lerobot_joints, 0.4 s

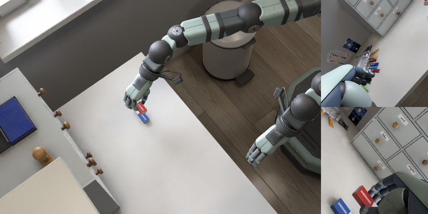R joints 101 20 -4 15 -27 -37 0, 759 -354 85, 20 5 -98, 97 11 20, 17, tips 13 22 105, 18 53 106, 3 52 105, -11 51 103. L joints 138 1 58 78 61 -18 -12, 573 9 183, 0 0 -100, -100 0 0, 81, tips 13 10 103, 18 -89 104, 3 -89 105, -11 -90 102. Torso joints 516. Camera 954 204 1436, -17 -35 -92, -80 59 -8
{"right_j1.pos": 101.1, "right_j2.pos": 20.1, "right_j3.pos": -3.8, "right_j4.pos": 14.8, "right_j5.pos": -27.0, "right_j6.pos": -37.3, "right_j7.pos": -0.5, "right_grip.pos": 21, "right_thumb_x.pos": 13.1, "right_thumb_y.pos": 22.5, "right_thumb_z.pos": 104.6, "right_index_x.pos": 17.6, "right_index_y.pos": 52.7, "right_index_z.pos": 105.6, "right_middle_x.pos": 3.3, "right_middle_y.pos": 52.0, "right_middle_z.pos": 105.1, "right_ring_x.pos": -10.8, "right_ring_y.pos": 50.5, "right_ring_z.pos": 102.5, "left_j1.pos": 138.5, "left_j2.pos": 1.1, "left_j3.pos": 57.8, "left_j4.pos": 77.8, "left_j5.pos": 60.7, "left_j6.pos": -17.6, "left_j7.pos": -12.0, "left_grip.pos": 100, "left_thumb_x.pos": 12.6, "left_thumb_y.pos": 10.3, "left_thumb_z.pos": 103.3, "left_index_x.pos": 17.8, "left_index_y.pos": -89.0, "left_index_z.pos": 104.3, "left_middle_x.pos": 3.4, "left_middle_y.pos": -89.5, "left_middle_z.pos": 105.3, "left_ring_x.pos": -10.6, "left_ring_y.pos": -90.1, "left_ring_z.pos": 102.1, "t1.pos": 515.8}

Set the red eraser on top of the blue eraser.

{"right_j1.pos": 99.7, "right_j2.pos": 19.5, "right_j3.pos": -3.8, "right_j4.pos": 17.3, "right_j5.pos": -25.7, "right_j6.pos": -33.6, "right_j7.pos": -1.8, "right_grip.pos": 3, "right_thumb_x.pos": 13.3, "right_thumb_y.pos": 37.8, "right_thumb_z.pos": 100.5, "right_index_x.pos": 17.2, "right_index_y.pos": 43.0, "right_index_z.pos": 102.6, "right_middle_x.pos": 3.4, "right_middle_y.pos": 48.8, "right_middle_z.pos": 104.0, "right_ring_x.pos": -10.5, "right_ring_y.pos": 48.6, "right_ring_z.pos": 101.8, "left_j1.pos": 138.2, "left_j2.pos": 1.1, "left_j3.pos": 57.7, "left_j4.pos": 78.0, "left_j5.pos": 60.6, "left_j6.pos": -17.3, "left_j7.pos": -11.8, "left_grip.pos": 100, "left_thumb_x.pos": 12.6, "left_thumb_y.pos": 10.3, "left_thumb_z.pos": 103.3, "left_index_x.pos": 17.8, "left_index_y.pos": -89.0, "left_index_z.pos": 104.3, "left_middle_x.pos": 3.4, "left_middle_y.pos": -89.5, "left_middle_z.pos": 105.3, "left_ring_x.pos": -10.6, "left_ring_y.pos": -90.1, "left_ring_z.pos": 102.1, "t1.pos": 518.4}
